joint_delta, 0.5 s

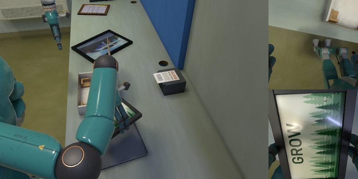R joints 99 68 -61 115 94 -96 137, 462 -181 156, 1 -1 -100, 39 -92 1, 115, tips 0 -67 146, 12 65 147, -12 65 147. L joints -50 105 87 125 -63 84 -48, 339 325 219, 0 -17 -98, 1 -98 17, 126, tips 0 75 145, 12 -74 147, -12 -74 147. Torso joints 397. Base. Camera 360 -697 787, 25 68 -69, 94 -35 -1

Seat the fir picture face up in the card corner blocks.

R545384504611521475477485t500518503i500486502m500486502 L501499501500500501500500 B500500500
